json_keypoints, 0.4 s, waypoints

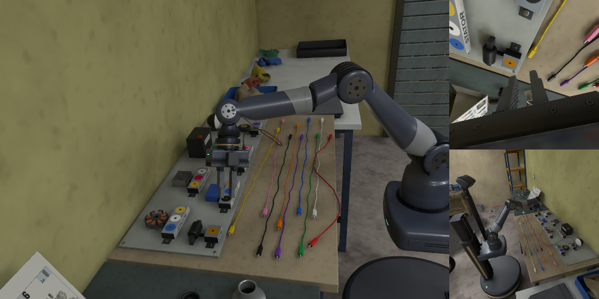R 632 293 110, 0 49 -87, -79 -53 -30, 21. Base. Camera 372 1089 684, 26 -85 -46, -96 -24 -11
{"arm": {"points": [631.4, 234.9, 215.3, 648.0, 304.2, 116.6, 615.5, 282.4, 104.3]}, "base": [0.0, 0.0, 0.000]}

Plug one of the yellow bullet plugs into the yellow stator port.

{"arm": {"points": [624.0, 200.5, 164.4, 644.6, 284.4, 78.7, 604.5, 278.2, 72.8]}, "base": [-0.1, 0.2, 0.000]}
